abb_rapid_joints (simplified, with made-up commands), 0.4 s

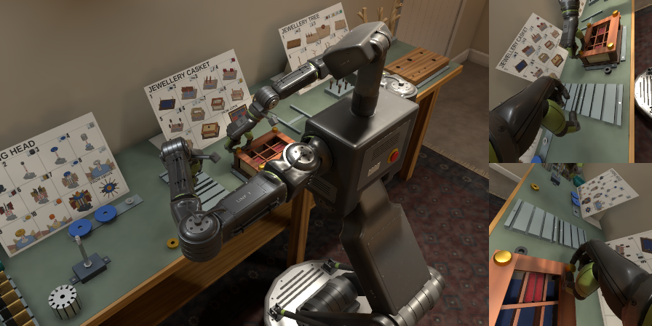R joints 87 20 -102 100 73 -39 20, 431 90 82, 0 6 -100, 36 93 6, 7, tips 18 31 106, 18 62 108, 6 43 65, -10 41 58, -21 40 52. L joints 107 95 -106 124 105 -57 -26, 354 324 159, 0 -1 -100, -64 77 -1, 16, tips 17 -25 107, 18 -69 107, 6 -43 74, -10 -41 66, -21 -39 60. Torso joints 394. Base. Camera -510 877 1125, 56 -49 -67, -66 -75 -1
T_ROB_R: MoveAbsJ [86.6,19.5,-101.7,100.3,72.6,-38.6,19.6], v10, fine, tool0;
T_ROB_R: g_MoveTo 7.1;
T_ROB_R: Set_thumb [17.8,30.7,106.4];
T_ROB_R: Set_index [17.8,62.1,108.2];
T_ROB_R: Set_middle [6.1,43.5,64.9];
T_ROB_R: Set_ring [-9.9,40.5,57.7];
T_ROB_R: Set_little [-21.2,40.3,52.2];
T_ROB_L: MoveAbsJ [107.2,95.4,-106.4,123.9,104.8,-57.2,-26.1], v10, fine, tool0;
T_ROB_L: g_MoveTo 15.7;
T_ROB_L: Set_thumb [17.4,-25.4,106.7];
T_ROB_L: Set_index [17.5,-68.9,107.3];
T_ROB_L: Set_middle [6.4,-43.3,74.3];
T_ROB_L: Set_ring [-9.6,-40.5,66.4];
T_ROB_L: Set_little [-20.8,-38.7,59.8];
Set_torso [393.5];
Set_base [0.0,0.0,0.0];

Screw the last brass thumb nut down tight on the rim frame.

T_ROB_R: MoveAbsJ [80.6,14.5,-95.5,107.7,42.7,-68.7,74.6], v80, fine, tool0;
T_ROB_R: g_MoveTo 0.0;
T_ROB_R: Set_thumb [18.5,38.7,102.6];
T_ROB_R: Set_index [19.3,52.7,103.4];
T_ROB_R: Set_middle [6.1,44.5,62.4];
T_ROB_R: Set_ring [-10.2,41.3,56.5];
T_ROB_R: Set_little [-20.9,40.6,51.8];
T_ROB_L: MoveAbsJ [107.4,95.5,-106.1,123.9,105.0,-57.7,-26.0], v10, fine, tool0;
T_ROB_L: g_MoveTo 15.9;
T_ROB_L: Set_thumb [18.2,-24.8,106.6];
T_ROB_L: Set_index [17.5,-68.8,107.3];
T_ROB_L: Set_middle [6.4,-43.6,73.9];
T_ROB_L: Set_ring [-9.7,-40.6,66.5];
T_ROB_L: Set_little [-20.6,-38.6,59.8];
Set_torso [390.6];
Set_base [0.0,-0.1,0.0];
